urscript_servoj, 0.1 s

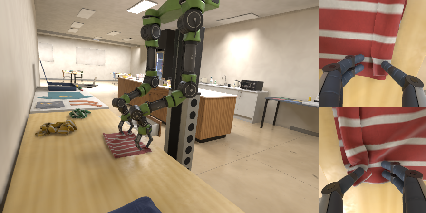R joints -13 -11 81 8 -107 13, 284 -160 823, 4 -1 -100, 100 -1 4, 36, tips 0 -27 146, 12 26 147, -12 26 147. L joints -20 -10 80 12 -106 19, 282 127 823, 3 0 -100, -100 1 -3, 35, tips 0 27 146, 12 -26 147, -12 -26 147. Torso joints 835. Base. Camera 784 1032 1309, -54 -81 -21, -84 54 7
servoj([-0.2270, -0.1957, 1.4180, 0.1459, -1.8677, 0.2344]) # right
rq_move(182) # right
set_thumb([0.000, -0.027, 0.146]) # right
set_index([0.012, 0.026, 0.147]) # right
set_middle([-0.012, 0.026, 0.147]) # right
servoj([-0.3451, -0.1760, 1.3975, 0.2104, -1.8514, 0.3309]) # left
rq_move(184) # left
set_thumb([0.000, 0.027, 0.146]) # left
set_index([0.012, -0.026, 0.147]) # left
set_middle([-0.012, -0.026, 0.147]) # left
set_torso([0.835])
set_base([0.000, 0.000, 0.0000])

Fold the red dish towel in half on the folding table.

servoj([-0.2307, -0.1995, 1.4198, 0.1478, -1.8650, 0.2378]) # right
rq_move(212) # right
set_thumb([0.000, -0.016, 0.142]) # right
set_index([0.012, 0.018, 0.145]) # right
set_middle([-0.012, 0.018, 0.145]) # right
servoj([-0.3494, -0.1801, 1.3996, 0.2130, -1.8486, 0.3344]) # left
rq_move(201) # left
set_thumb([0.000, 0.022, 0.145]) # left
set_index([0.012, -0.022, 0.146]) # left
set_middle([-0.012, -0.022, 0.146]) # left
set_base([0.000, 0.000, -0.0001])
